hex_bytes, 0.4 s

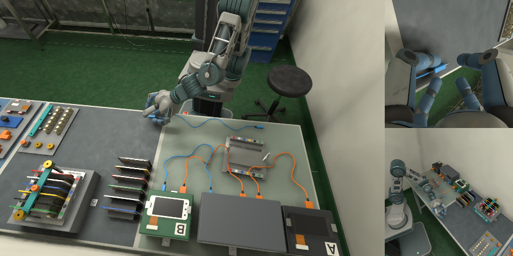R -176 649 494, -70 71 8, -42 -50 76, 44, tips 0 -32 158, 32 0 158, 0 31 158, -32 0 158. Base. Camera 689, 0 84 54, 100 0 0

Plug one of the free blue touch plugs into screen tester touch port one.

7D07FF8817ED7EF812B94800800800800800800800800800800800800800800800
